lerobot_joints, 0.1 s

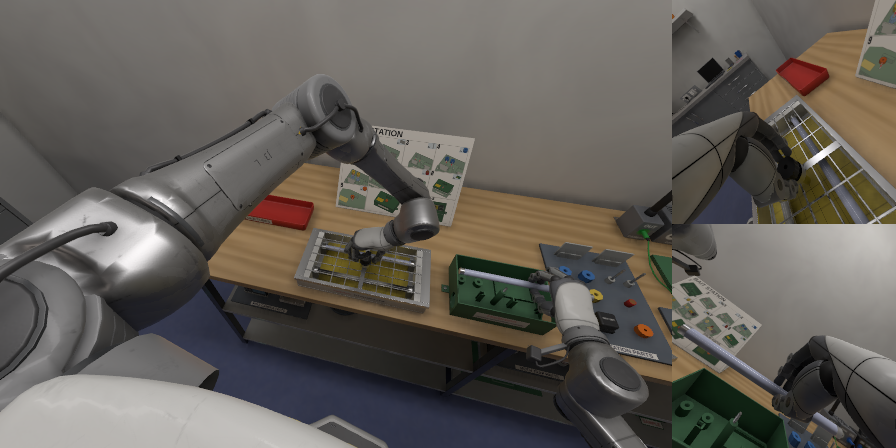R joints 2 45 -34 106 -48 -25 90, 604 -269 171, 66 12 -74, 73 13 67, 11, tips 16 37 134, 26 64 135, 7 64 135, -11 46 61. L joints 89 18 -126 66 -80 76 -19, 581 136 87, -1 0 -100, 15 -99 0, 35, tips 14 -25 134, 26 -76 136, 6 -76 135, -11 -44 71. Torso joints 863. Base. Head 24 49. Camera 128 30 758, 60 26 -75, 40 -92 0
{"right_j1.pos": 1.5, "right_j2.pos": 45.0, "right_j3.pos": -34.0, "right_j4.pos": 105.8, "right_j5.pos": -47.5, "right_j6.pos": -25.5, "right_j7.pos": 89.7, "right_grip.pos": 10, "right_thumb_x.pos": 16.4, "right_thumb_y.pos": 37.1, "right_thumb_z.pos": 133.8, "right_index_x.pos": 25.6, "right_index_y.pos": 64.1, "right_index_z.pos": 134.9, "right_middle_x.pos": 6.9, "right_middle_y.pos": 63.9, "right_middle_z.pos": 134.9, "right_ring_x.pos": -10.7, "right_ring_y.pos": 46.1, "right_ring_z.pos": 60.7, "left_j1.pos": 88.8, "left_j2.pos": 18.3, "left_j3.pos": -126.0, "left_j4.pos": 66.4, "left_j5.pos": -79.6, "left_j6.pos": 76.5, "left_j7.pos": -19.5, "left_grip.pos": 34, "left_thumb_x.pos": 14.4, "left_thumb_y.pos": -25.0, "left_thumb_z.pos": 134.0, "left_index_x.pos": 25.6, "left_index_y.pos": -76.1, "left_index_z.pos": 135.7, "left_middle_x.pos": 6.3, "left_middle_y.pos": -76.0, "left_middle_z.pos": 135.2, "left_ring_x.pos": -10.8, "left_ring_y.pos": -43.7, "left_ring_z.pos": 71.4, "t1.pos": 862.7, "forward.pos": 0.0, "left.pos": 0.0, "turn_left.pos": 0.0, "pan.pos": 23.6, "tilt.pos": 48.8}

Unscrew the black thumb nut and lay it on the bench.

{"right_j1.pos": 1.5, "right_j2.pos": 45.0, "right_j3.pos": -34.0, "right_j4.pos": 105.8, "right_j5.pos": -47.5, "right_j6.pos": -25.5, "right_j7.pos": 89.7, "right_grip.pos": 0, "right_thumb_x.pos": 11.4, "right_thumb_y.pos": 48.1, "right_thumb_z.pos": 130.2, "right_index_x.pos": 25.0, "right_index_y.pos": 59.8, "right_index_z.pos": 134.1, "right_middle_x.pos": 6.6, "right_middle_y.pos": 58.9, "right_middle_z.pos": 132.7, "right_ring_x.pos": -10.6, "right_ring_y.pos": 45.6, "right_ring_z.pos": 60.5, "left_j1.pos": 88.9, "left_j2.pos": 18.2, "left_j3.pos": -126.0, "left_j4.pos": 66.4, "left_j5.pos": -79.6, "left_j6.pos": 76.5, "left_j7.pos": -19.4, "left_grip.pos": 27, "left_thumb_x.pos": 14.9, "left_thumb_y.pos": -28.5, "left_thumb_z.pos": 134.0, "left_index_x.pos": 25.6, "left_index_y.pos": -70.6, "left_index_z.pos": 135.7, "left_middle_x.pos": 6.3, "left_middle_y.pos": -72.0, "left_middle_z.pos": 135.2, "left_ring_x.pos": -10.8, "left_ring_y.pos": -43.5, "left_ring_z.pos": 71.0, "t1.pos": 862.8, "forward.pos": -0.1, "left.pos": 0.0, "turn_left.pos": 0.0, "pan.pos": 23.6, "tilt.pos": 48.8}
